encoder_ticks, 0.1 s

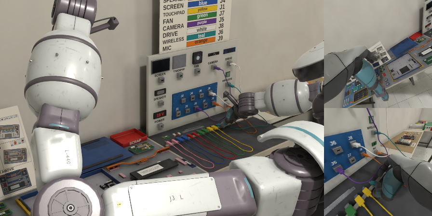R joints 113 57 -102 82 34 -54 133, 937 -497 20, 54 20 -82, 37 -93 2, 11, tips 24 36 133, 26 80 136, 9 54 93. L joints 129 77 -55 110 86 -98 30, 609 461 482, 0 0 -100, -100 0 0, 119, tips 21 14 152, 30 -130 154, 6 -130 154. Torso joints 381. Base. Camera -397 959 887, 72 -58 -38, -63 -78 1
3335,2695,888,2986,2438,1437,3565,11,24,36,133,26,80,136,9,54,93,3516,2929,1418,3299,3030,936,2394,119,21,14,152,30,-130,154,6,-130,154,381,0,0,2048

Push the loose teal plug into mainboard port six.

3329,2698,889,2966,2458,1522,3494,11,24,36,134,26,80,136,9,54,93,3516,2929,1418,3299,3030,936,2394,119,21,14,152,30,-130,154,6,-130,154,381,0,0,2048
